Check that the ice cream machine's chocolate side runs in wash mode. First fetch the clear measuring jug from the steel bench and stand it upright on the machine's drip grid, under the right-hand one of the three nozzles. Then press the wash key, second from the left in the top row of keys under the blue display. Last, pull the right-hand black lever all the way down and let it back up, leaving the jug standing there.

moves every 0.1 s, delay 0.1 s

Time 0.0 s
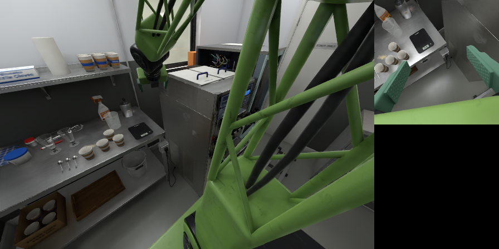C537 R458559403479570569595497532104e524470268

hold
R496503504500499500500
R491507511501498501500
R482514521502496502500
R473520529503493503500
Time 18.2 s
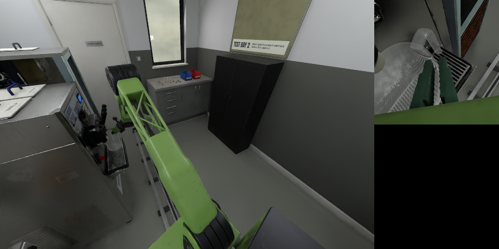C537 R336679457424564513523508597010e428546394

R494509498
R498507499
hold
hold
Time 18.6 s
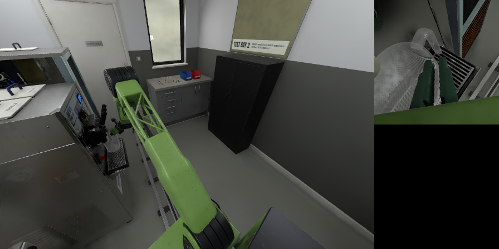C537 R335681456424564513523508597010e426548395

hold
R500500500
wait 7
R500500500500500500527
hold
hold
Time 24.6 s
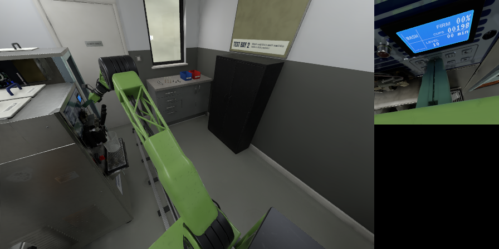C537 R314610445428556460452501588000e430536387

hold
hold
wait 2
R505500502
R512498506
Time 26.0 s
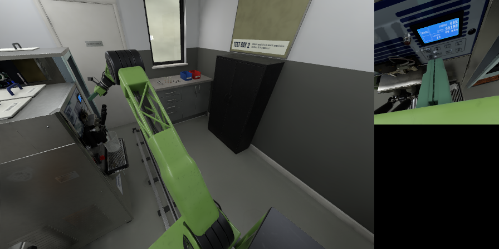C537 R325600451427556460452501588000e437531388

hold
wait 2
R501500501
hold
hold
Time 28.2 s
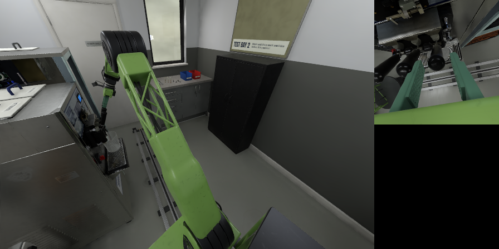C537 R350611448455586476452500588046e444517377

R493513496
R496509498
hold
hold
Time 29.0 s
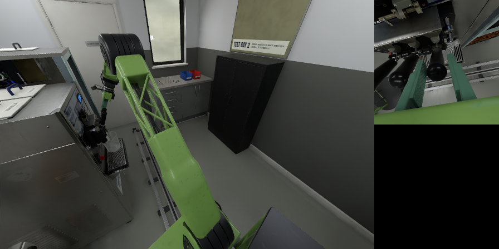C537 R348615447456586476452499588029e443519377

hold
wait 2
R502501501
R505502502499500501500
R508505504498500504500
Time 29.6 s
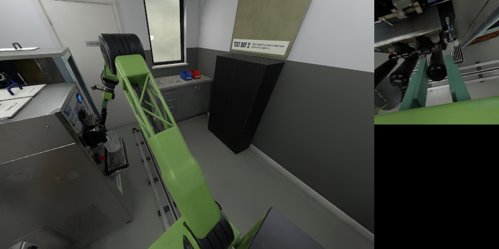C537 R349615447455586476452499588028e443519377

R511508506497500505500
R514511507496500506500
R514513507495500507500
R513514507495500507500
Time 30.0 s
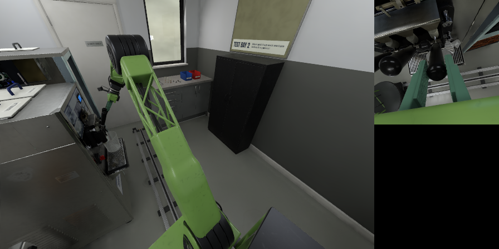C537 R354619450447580471452500588029e447520382

R511515506496500507500
R509514505497500506500
R508513504497500504500
R506510503497500503500
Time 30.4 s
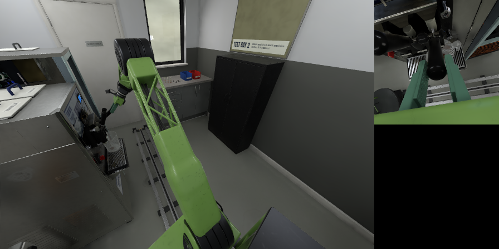C537 R357624452440573468452499588028e450523387

R504508502498500503500
R503507502
R503507502499500501500
hold
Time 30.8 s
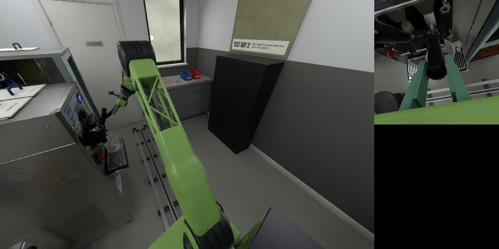C537 R358626452437570466452499588028e450524389

R502504501
hold
hold
hold
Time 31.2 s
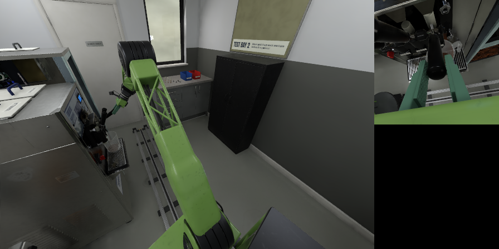C537 R358626452437570466452499588028e450524389

R501501500500501499500
R499497499501501497500
R496491498503500494500
R493486496504500493500
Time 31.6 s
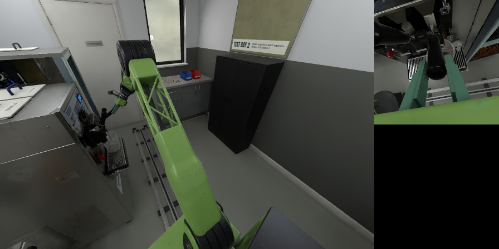C537 R357624452441574468452500588029e450523387

R490484494505500492500
R488484493505500491500
R486485492505500491500
R487488493505500492500
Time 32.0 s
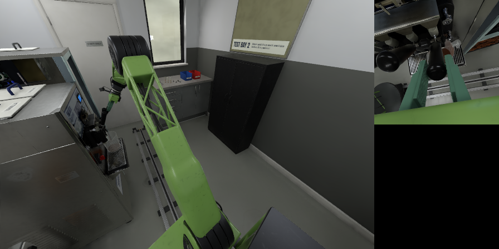C537 R352617449451583473452500588029e446519380

R490492495503500494500
R494495497502500497517
R498498499501500499500
hold
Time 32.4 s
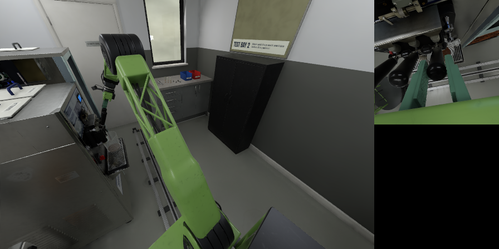C537 R349615447456586476452500588036e443519377

hold
R500499500
R503494501
R507488503
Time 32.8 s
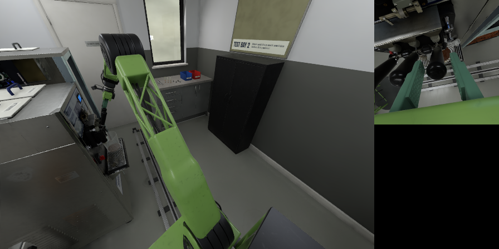C537 R349614447456586476452500588046e443518377

R512478506500501500500
R518471509500502499507
R526468508501505498500
R530470507501508498512
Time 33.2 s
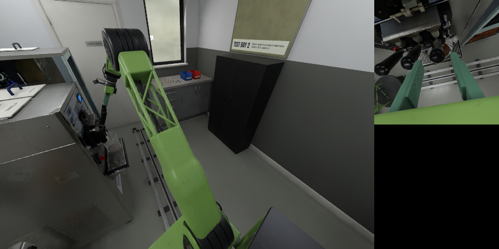C537 R357602450456587478456500590053e450513374

R532473505501510498500
R532479505501510497504
R525484502501508498500
R516490501501506498500
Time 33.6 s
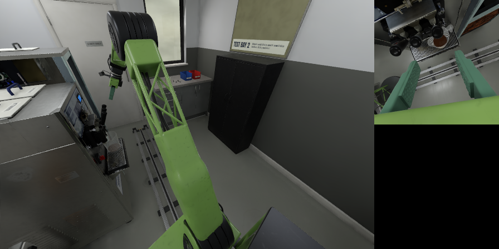C537 R370592452456589486469500595063e459504369

R508496502
R502499501
hold
hold
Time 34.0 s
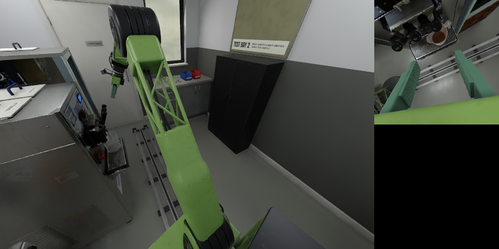C537 R372591452457589487471500596063e461503367

hold
hold
hold
hold
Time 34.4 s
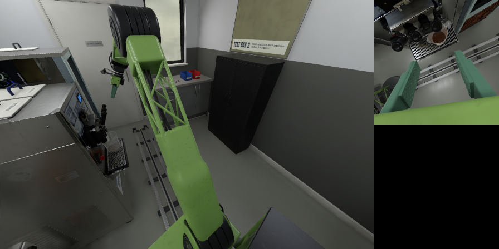C537 R372591452457589487471500596063e461503367

hold
hold
hold
hold
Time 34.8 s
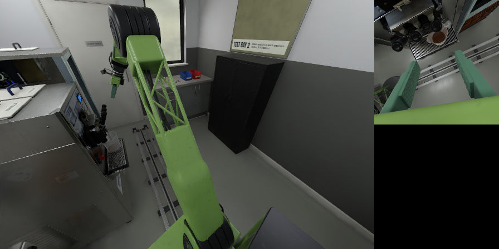C537 R372591452457589487471500596063e461503367

hold
hold
hold
hold
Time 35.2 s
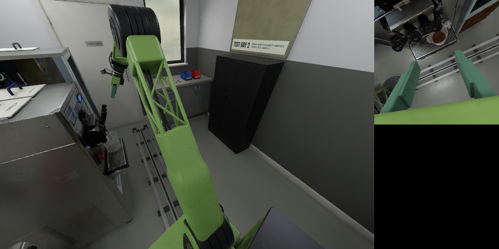C537 R372591452457589487471500596063e461503367

done
